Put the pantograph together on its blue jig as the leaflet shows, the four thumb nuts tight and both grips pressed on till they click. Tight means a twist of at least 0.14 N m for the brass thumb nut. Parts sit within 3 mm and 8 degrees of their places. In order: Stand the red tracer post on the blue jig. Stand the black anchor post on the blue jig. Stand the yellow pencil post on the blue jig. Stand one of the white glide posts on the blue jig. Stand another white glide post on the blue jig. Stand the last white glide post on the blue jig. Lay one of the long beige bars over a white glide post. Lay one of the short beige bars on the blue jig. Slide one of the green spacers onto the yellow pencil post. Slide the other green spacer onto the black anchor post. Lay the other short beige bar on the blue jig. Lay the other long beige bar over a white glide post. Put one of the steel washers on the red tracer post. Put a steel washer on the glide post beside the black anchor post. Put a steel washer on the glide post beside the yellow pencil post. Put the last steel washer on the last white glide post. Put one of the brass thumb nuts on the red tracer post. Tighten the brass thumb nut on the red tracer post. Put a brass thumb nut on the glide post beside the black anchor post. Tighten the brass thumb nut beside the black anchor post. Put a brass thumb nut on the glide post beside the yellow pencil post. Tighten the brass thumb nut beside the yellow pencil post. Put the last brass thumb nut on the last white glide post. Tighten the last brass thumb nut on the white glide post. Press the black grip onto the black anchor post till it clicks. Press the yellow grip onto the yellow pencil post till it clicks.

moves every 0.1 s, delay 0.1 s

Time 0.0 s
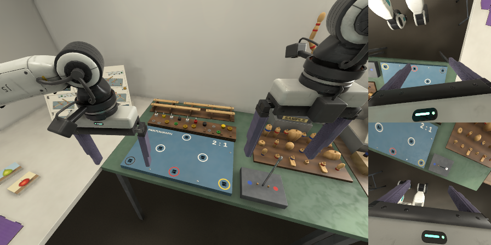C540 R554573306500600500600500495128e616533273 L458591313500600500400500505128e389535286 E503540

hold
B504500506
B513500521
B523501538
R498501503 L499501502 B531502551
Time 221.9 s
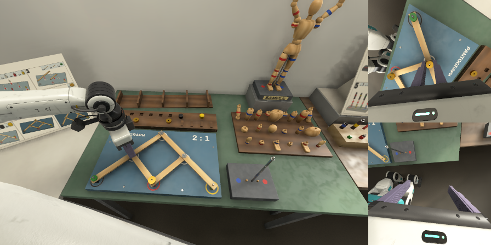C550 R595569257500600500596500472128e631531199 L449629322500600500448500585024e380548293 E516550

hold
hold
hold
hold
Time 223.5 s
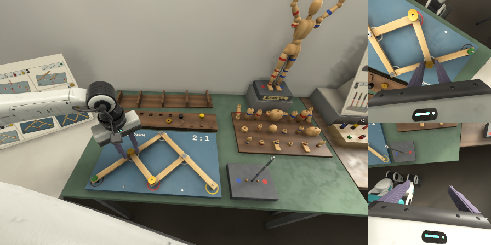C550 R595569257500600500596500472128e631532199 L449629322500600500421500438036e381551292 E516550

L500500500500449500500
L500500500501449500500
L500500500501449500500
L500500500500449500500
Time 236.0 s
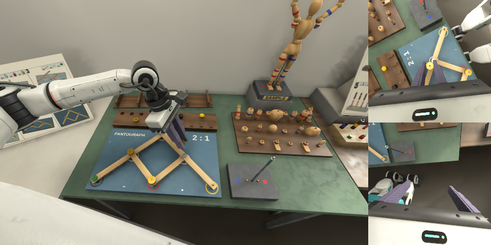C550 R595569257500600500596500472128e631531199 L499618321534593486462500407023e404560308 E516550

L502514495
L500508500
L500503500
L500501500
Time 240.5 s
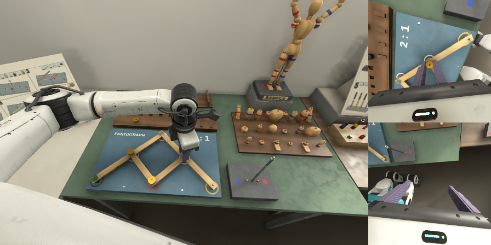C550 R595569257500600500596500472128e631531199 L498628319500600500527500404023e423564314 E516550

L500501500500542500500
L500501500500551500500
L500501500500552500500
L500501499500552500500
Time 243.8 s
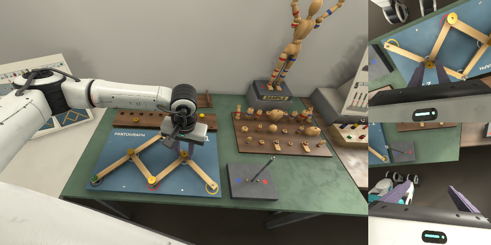C550 R595569257500600500596500472128e631531199 L498629319500600500402500518035e423554317 E516550

L500500500500446500500e500504499
L500500500500446500500
L500500500500446500500
L500500500500446500500
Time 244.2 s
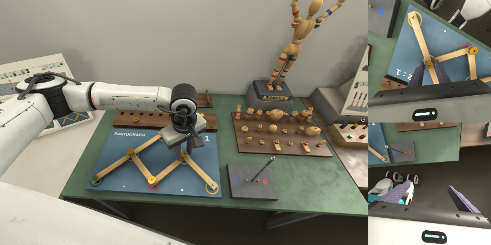C550 R595569257500600500596500472128e631531199 L498629319500600500421500439035e423557316 E516550

L500500500500447500500
L500500500500447500500
L500500500500446500500
L501500500501446500500
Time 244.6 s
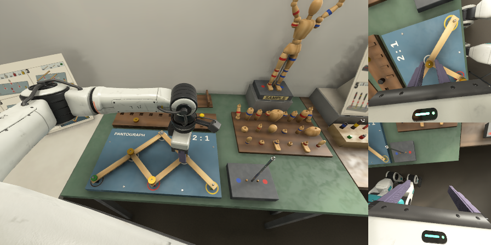C550 R595569257500600500596500472128e631531199 L498628319500600500501500400035e423561315 E516550

L500500500501446500500
L500501500500446500500
L500500500500446500500
L500500500500446500500
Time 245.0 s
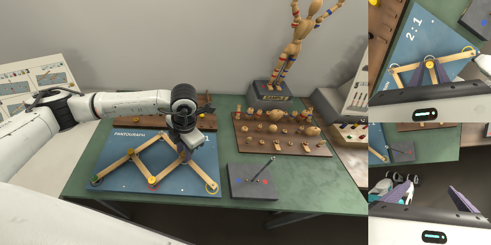C550 R595569257500600500596500472128e631531199 L498629319500600500567500426035e423565314 E516550

L500500500500446500500
L500500500500446500500
L500500500500447500500
L500500500500447500500
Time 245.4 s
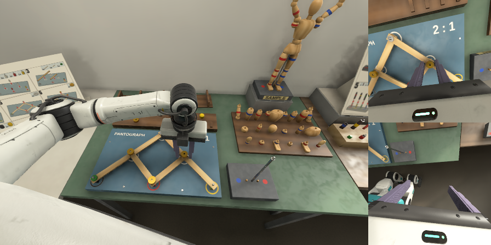C550 R595569257500600500596500472128e631531199 L498628319500600500600500500035e424569311 E516550

L500500500500446501500
L500501500500446501500e502503498
L500501500501446500500
L500500500501446500500
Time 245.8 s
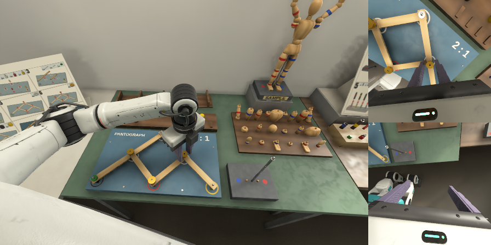C550 R595569257500600500596500472128e631531199 L498629319500600500568500573035e425573310 E516550

L500500499500459500500
L500500500500481500500
L500500500500495500500
hold
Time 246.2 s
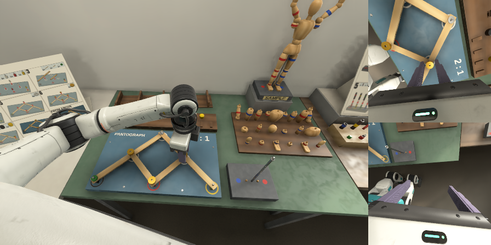C550 R598571256500600500596500473128e635533198 L501630317500600500525500597035e428578305 E516550

L500500500500501500465
hold
hold
hold
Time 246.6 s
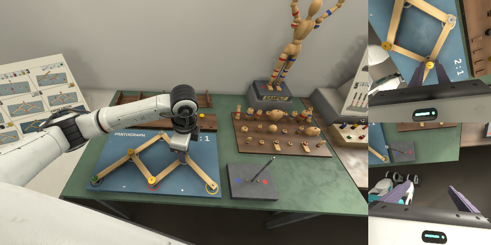C550 R598571256500600500596500473128e635533198 L501630317500600500526500597024e428578305 E516550

hold
hold
L500500500500512500500
L500500500500534500500
L500500500500549500500
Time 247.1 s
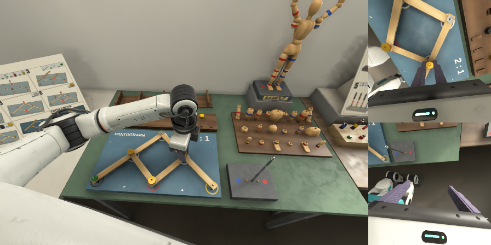C550 R598571256500600500596500473128e635533198 L501630317500600500533500594024e428577305 E516550

L500500500500554501500
L500500500500555501500
L500500500499554500500
L499500499499554500500
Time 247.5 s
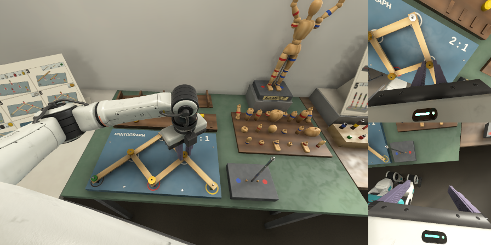C550 R598571256500600500596500473128e635533198 L501630317499600501590500543024e427572308 E516550

L499500499500555500500
L499500499500555500500
L500500499499554500500
L500500499499554501500
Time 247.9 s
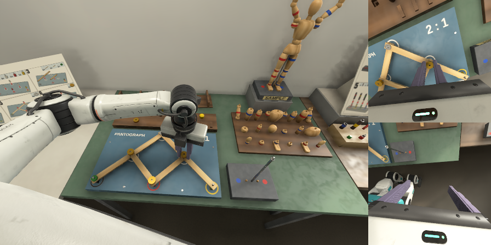C550 R598571256500600500596500473128e635533198 L501630317500600501592500462024e426567310 E516550

L499500500500554501500
L499500500500555500500
L499500500499555500500
L499500500499554500500
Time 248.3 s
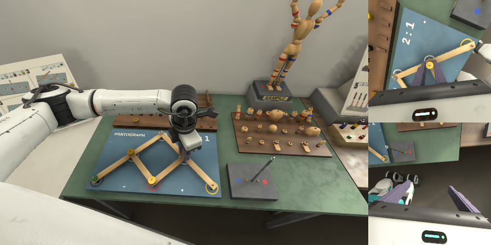C550 R598571256500600500596500473128e635533198 L501630317500600501534500406024e426563312 E516550

L500500499500554501500
L500500499500555501500
L500500499500555500500
L499500500499554500500
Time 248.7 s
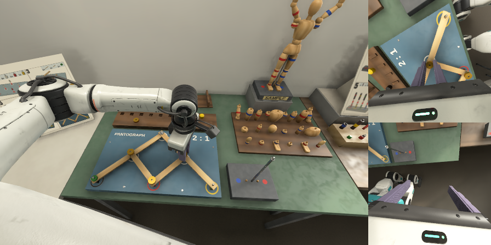C550 R598571256500600500596500473128e635533198 L501630317500600501453500412024e426559313 E516550

L499500500499554501500
L499500499500554501500
L499500499500555501500
L499500500500555501500
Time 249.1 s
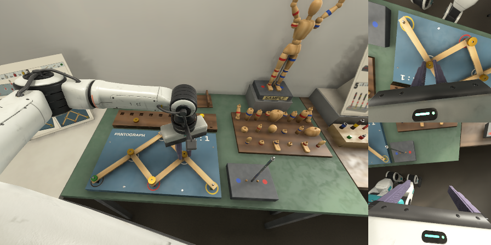C550 R598571256500600500596500473128e635533198 L501630317500600500403500475024e426555314 E516550

L499500500500554501500
L499500500500554501500
L499500500500555501500
L499500500500555501500
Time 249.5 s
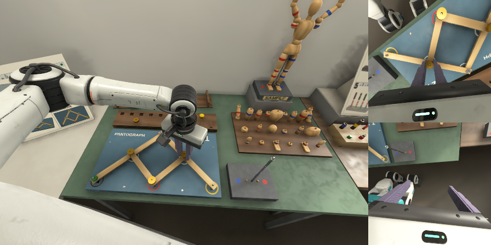C550 R598571256500600500596500473128e635533198 L501630317500600500417500555024e426552315 E516550

L500500500500554501500
L500500500500542501500
L500500500500520500500
hold
